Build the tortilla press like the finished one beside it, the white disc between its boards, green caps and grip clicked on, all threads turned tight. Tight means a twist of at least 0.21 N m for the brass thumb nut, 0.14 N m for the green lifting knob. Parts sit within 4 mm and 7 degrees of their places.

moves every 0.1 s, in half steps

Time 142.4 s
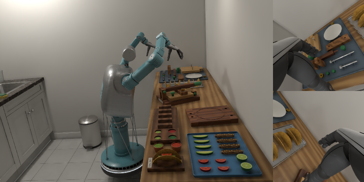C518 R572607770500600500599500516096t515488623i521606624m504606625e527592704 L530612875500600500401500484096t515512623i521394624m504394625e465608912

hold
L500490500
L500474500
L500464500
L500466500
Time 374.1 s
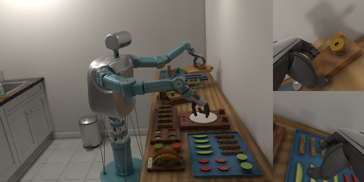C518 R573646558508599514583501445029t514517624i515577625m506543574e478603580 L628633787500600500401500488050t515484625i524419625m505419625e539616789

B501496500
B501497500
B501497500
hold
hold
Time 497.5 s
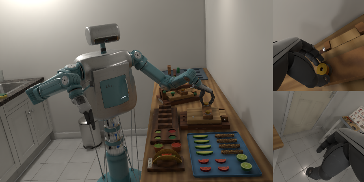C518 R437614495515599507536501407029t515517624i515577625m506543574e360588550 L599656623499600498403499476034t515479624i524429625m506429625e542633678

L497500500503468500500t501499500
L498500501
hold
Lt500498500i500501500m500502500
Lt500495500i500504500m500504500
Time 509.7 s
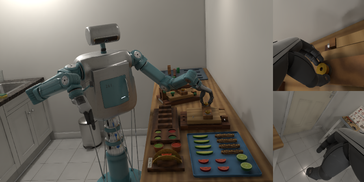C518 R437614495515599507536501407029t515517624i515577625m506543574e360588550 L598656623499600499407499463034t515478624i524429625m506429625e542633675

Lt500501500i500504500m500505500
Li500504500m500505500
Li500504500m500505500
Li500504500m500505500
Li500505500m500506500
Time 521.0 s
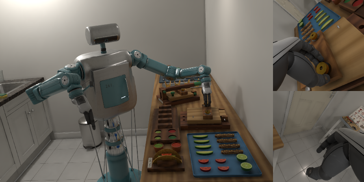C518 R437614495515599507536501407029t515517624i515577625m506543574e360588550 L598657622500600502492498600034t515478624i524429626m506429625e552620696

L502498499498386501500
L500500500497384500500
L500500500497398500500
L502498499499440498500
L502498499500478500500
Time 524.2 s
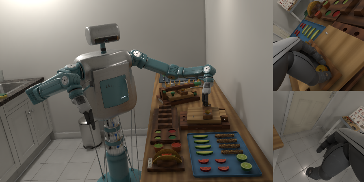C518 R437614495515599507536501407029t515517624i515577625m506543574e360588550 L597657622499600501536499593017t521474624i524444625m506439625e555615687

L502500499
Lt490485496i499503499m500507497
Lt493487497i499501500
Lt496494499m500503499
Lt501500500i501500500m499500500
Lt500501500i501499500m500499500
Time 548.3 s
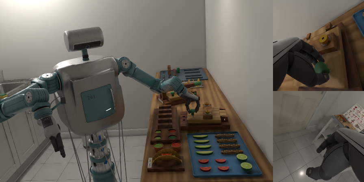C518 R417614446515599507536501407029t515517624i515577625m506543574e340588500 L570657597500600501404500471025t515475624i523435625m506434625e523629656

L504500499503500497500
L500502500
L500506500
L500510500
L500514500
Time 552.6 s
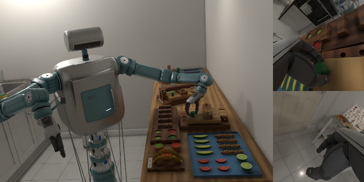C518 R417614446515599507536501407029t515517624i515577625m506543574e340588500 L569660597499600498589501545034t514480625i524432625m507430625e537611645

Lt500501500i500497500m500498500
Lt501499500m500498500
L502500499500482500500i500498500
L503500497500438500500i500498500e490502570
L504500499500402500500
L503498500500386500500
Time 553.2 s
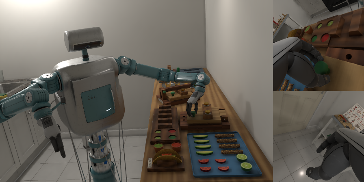C518 R417614446515599507536501407029t515517624i515577625m506543574e340588500 L570660596500600499565501576036t515479625i524428625m507428625e535611657

L504496499499388498500
L506496498497396500500
L506498500497404500500
L503498500497418500500
L502498499497434500500
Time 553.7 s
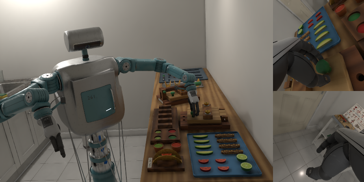C518 R417614446515599507536501407029t515517624i515577625m506543574e340588500 L572660597502600500480500598036t515479625i524428625m507428625e530595679

L500500497498442501500
L499500498498444501500e509446492
L498500501498440501500e505478496
L500500503500434500500e496526501
L503500503499428498500
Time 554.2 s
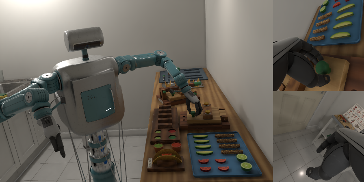C518 R417614446515599507536501407029t515517624i515577625m506543574e340588500 L571660597501600501432500573036t515479625i524428625m507428625e532586679

L504498502499418498500
L502500506500400500500
L500502503500388500500t500499500
L498500501500384500500
L494500500502410499500
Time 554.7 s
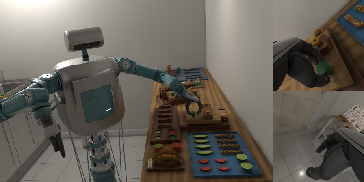C518 R417614446515599507536501407029t515517624i515577625m506543574e340588500 L572660598501600501400501491037t514480625i524428625m507428625e528617666

L496500498503454500500
Lt501498499
hold
hold
Lt501499500
Lt501500500i500502500m499503500
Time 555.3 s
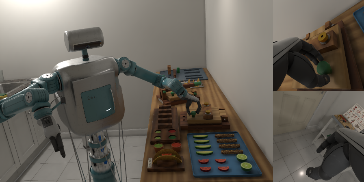C518 R417614446515599507536501407029t515517624i515577625m506543574e340588500 L571660598501600502404501471036t515479624i524428625m507428625e528622660

Lt500501500i500504500m499505500
Lm500505500
Li500504500m500505500
Li500504500m500505500
Li500504500m500505500
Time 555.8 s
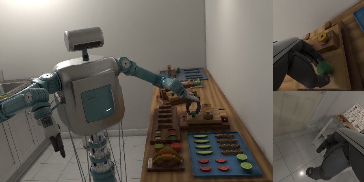C518 R417614446515599507536501407029t515517624i515577625m506543574e340588500 L571660598501600502404501471031t515480624i524433625m506435625e528622660

Li500504500m500505500
Li500504500m500505500
Li500504500m500505500
Li500499500m500505500
Lm500506500
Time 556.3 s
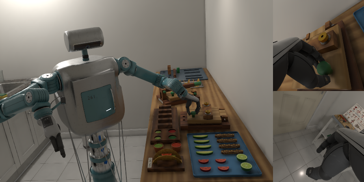C518 R417614446515599507536501407029t515517624i515577625m506543574e340588500 L571660598501600502404501471026t515480624i524436625m506442626e528622660

Lt500496500i500502499m500502499
Lt501492499i499505499m500503498
Lt501488498i499507498m500504496
L500500500500508500500t501492499i499505499m500504498
L502502499500550500500e504458553
L503500497500586500500
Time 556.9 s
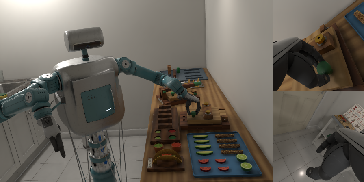C518 R417614446515599507536501407029t515517624i515577625m506543574e340588500 L572660598501600502400501494023t515478624i524437625m507443625e528618664

L500500497500568500500t500491499
Lt500491498i499506498
Lt500490498i499507498m499503498
L499500498498500501500
hold
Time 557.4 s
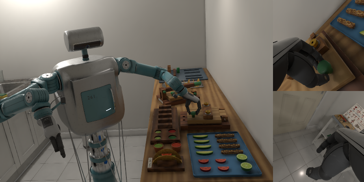C518 R417614446515599507536501407029t515517624i515577625m506543574e340588500 L572660597501600501401501515021t515477624i524436625m506444624e529611672

Li499508498m500503499
L499500498t501493499i499506499m500502500
Lt500498500i500502500m500501500
Lt500501500i500499500m500499500
Lt500501500m500498500
Lt500502500i500498500m500497500
Lt500503500i500498500m500497500
Lt501506500i500493500m500492500
Lt501507500i500491499m500481500
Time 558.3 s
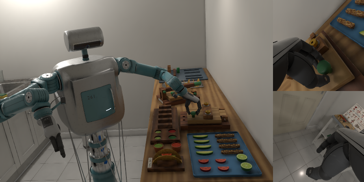C518 R417614446515599507536501407029t515517624i515577625m506543574e340588500 L571660597501600501401501515029t514480624i524432626m506440625e529611672

Lt501504500m500484500
Lt501500500
Lt500497500m500498500
hold
hold
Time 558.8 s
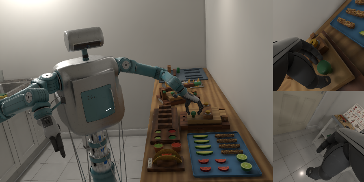C518 R417614446515599507536501407029t515517624i515577625m506543574e340588500 L571660597501600501401501515042t515482624i524425625m506425625e529611672

L500478500
L500452500
L500428500
L500420500
L500428500
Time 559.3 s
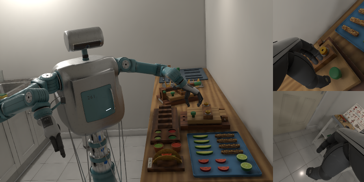C518 R417614446515599507536501407029t515517624i515577625m506543574e340588500 L571644597501600501401501515042t515481624i524425625m506425625e531605672

L498448501
L500472500
hold
L500502500500500500500
hold
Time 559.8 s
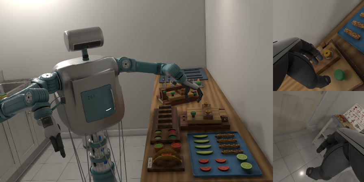C518 R417614446515599507536501407029t515517624i515577625m506543574e340588500 L571639597501600501401501515042t515481624i524425625m506425625e532603672

hold
B500500501
B504495511
B511487528
L500500497 B517480544
B520476553
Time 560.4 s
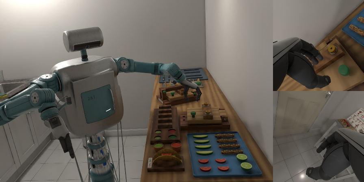C518 R429614441514599508543501410029t515517624i515577625m506543574e347588489 L571639604501600501400501507042t515481624i524425625m506425625e526603675

B520477552
B516482541
B509490523
hold
hold
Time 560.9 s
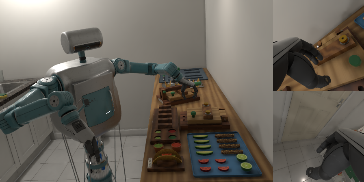C518 R448615433513599510554501416029t515517624i515577625m506543574e362588471 L569639613501600502400501495042t515481624i524425625m506425625e515603678

hold
hold
hold
hold
hold
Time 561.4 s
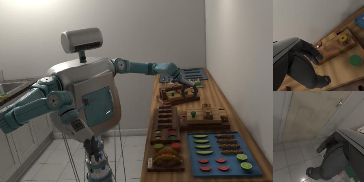C518 R448614434513599510554501416029t515517624i515577625m506543574e361588472 L569639613501600501400501495042t515481624i524425625m506425625e515603679

L501510486500494500500t500502500i500499500m501498500
L502520469498486501500
L505530451498478501500
L505538439498474501500
L504544438498476501500
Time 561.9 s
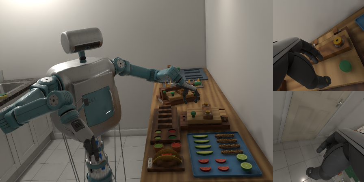C518 R448614434513599510554501416029t515517624i515577625m506543574e361588472 L569645604500600500402500481045t515483624i524424625m507423625e518615665

L502544448500480500500
L501540470499488498500
L501532489
L500520500
L501506502500500500500
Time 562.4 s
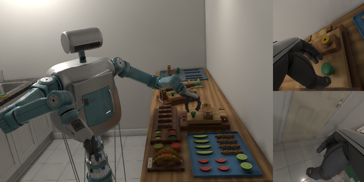C518 R448614434513599510554501416029t515517624i515577625m506543574e361588472 L570654597500600500404500471045t515483624i524424625m507423625e518622656

hold
L500500500
Lt500497500i500502500m500502500
L500510494i500500501m499500500
L502520490t500493499i500502500m499502500
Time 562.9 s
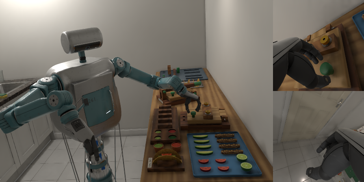C518 R448614434513599510554501416029t515517624i515577625m506543574e361588472 L570656596500600500404500471042t515481624i524424625m506424625e518622656

L501524489t500498500i500502500m500503500
L499522490t500497500m500502500
L500514494t500501501
Lt500499500
Lt500502500m500501500
Lt500501500
Lt500498500i500502500
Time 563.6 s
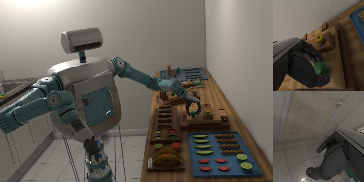C518 R448614434513599510554501416029t515517624i515577625m506543574e361588472 L570659594500600500404500471037t515479624i524427625m506427625e517624654

Lt500496500i500504500m500504500
Lt500496500i500504500
Lt500496500i500504500
Lt500497500i500504500
Lt500497500i500504500m500499500
